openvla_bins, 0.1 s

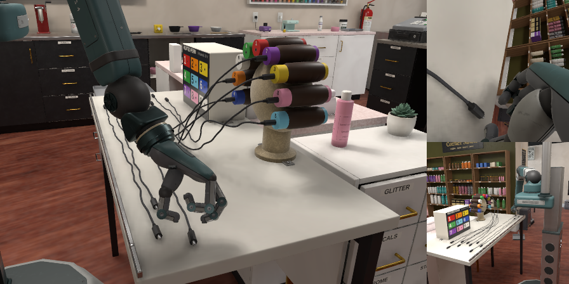R -38 135 579, -3 99 -16, 100 3 -4, 20, tips 17 22 107, 17 70 108, 6 43 74. Camera 370, 2 -93 -36

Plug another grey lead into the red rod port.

129 129 128 126 128 126 46 128 128 128 128 128 128 128 128 128
